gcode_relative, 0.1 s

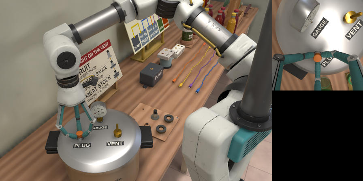R 397 212 228, 0 0 -100, -89 45 0, 19, tips 0 -16 198, 14 8 199, -14 8 199. Camera -148 408 822, 62 -49 -61, -62 -78 0

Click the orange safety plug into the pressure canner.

G91 G1 X0.0 Y0.0 Z0.0 A0.0 B0.0 C0.0 S21.3
M100 (thumb) 0.0 -1.0 1.0
